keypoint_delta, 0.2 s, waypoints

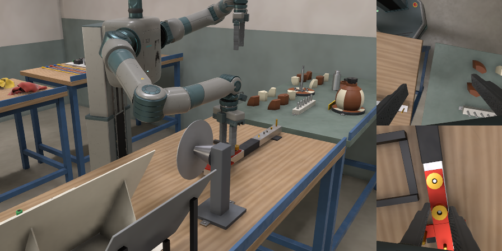R 146 586 1360, 0 100 -1, 58 0 -81, 38. L 257 278 2001, 0 100 0, 31 0 95, 128. Base. Camera 648, 0 33 94, 100 1 0

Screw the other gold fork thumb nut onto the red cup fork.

R500500500479500474520501526 L500500500 B500500500
